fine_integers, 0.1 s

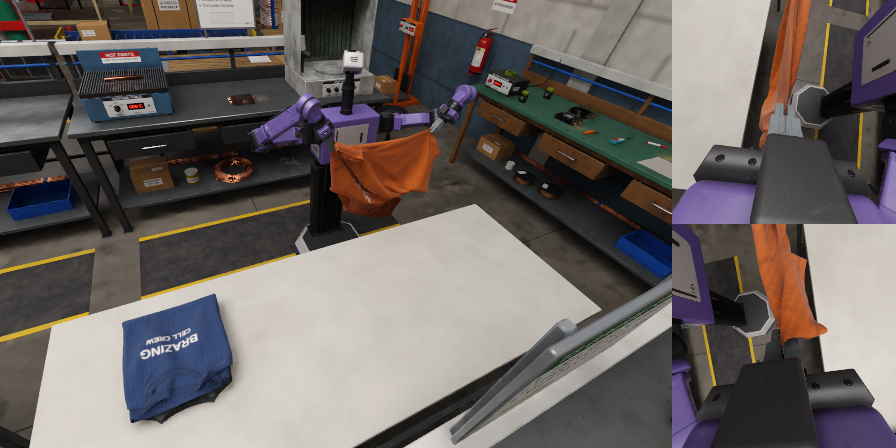R 414 -254 1257, 0 50 -87, 100 0 0, 7. L 412 278 1250, 1 -65 -76, -100 -1 -1, 3. Base. Camera 1482 -787 1909, -65 36 -67, 43 90 7
41428,-25418,125673,-19227,-19285,-5143,697,41205,27768,125016,18132,-18080,6804,346,0,0,0

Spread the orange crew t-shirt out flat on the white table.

41442,-25464,125672,-19226,-19284,-5144,791,41213,27906,125067,18031,-17964,6924,545,19,0,-6
